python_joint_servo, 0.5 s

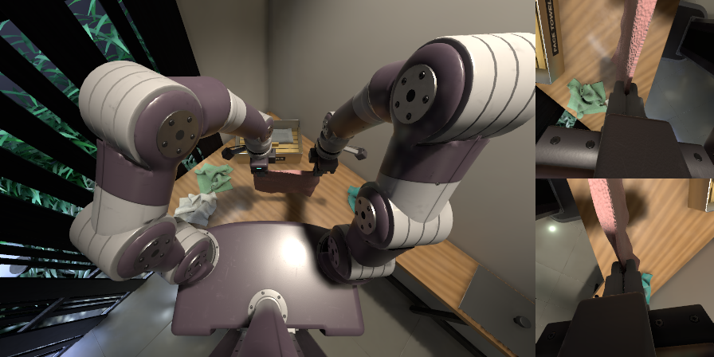R joints -5 11 3 137 0 27 -84, 326 -166 1087, 2 0 -100, 100 -1 2, 6. L joints -32 0 33 110 1 36 -59, 324 23 1086, 1 -1 -100, -100 1 -1, 5. Torso joints 808. Base. Head 0 63. Camera 5 0 1664, 45 0 -89, 0 -100 0
right.servo_j([-0.089, 0.195, 0.054, 2.399, -0.008, 0.478, -1.466])
right.gripper.move(0.006)
left.servo_j([-0.559, 0.002, 0.571, 1.918, 0.010, 0.633, -1.027])
left.gripper.move(0.005)
torso.move(0.808)
base.move(0.000, 0.000, 0.000)
head.move(0.003, 1.098)

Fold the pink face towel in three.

right.servo_j([-0.339, 0.128, 0.097, 2.396, 0.002, 0.510, -1.234])
right.gripper.move(0.007)
left.servo_j([-0.395, -0.086, 0.474, 2.162, -0.002, 0.583, -1.182])
left.gripper.move(0.004)
